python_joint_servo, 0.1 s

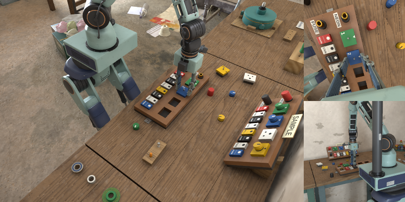R joints -41 31 -37 120 30 38 73, 437 72 60, 0 1 -100, 100 1 0, 46. Torso joints 346. Base. Camera 770 -602 777, -41 54 -74, 79 61 2
arm.servo_j([-0.711, 0.535, -0.641, 2.098, 0.530, 0.663, 1.271])
arm.gripper.move(0.046)
torso.move(0.346)
base.move(0.000, 0.000, 0.000)

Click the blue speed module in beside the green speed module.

arm.servo_j([-0.726, 0.539, -0.651, 2.092, 0.518, 0.671, 1.289])
arm.gripper.move(0.060)
